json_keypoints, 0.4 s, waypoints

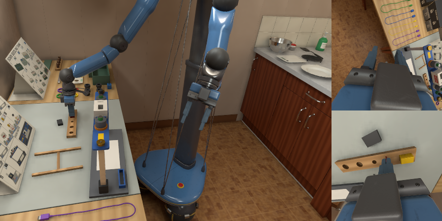R 591 -291 42, 0 0 -100, -51 -86 0, 1. L 541 465 363, 56 14 -81, 47 -87 18, 51. Base. Camera 1109 849 813, -64 -57 -52, -70 71 8
{"right": {"points": [590.3, -291.2, 161.7, 596.2, -281.8, 41.8, 585.5, -299.9, 41.7]}, "left": {"points": [472.9, 448.9, 460.9, 557.2, 434.3, 369.5, 523.9, 496.3, 356.8]}, "base": [0.0, 0.0, 0.000]}

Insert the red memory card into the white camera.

{"right": {"points": [593.4, -285.9, 202.8, 599.1, -276.9, 82.8, 588.9, -294.1, 82.7]}, "left": {"points": [473.0, 448.9, 460.9, 557.3, 434.3, 369.5, 524.0, 496.2, 356.8]}, "base": [0.1, 0.0, 0.000]}
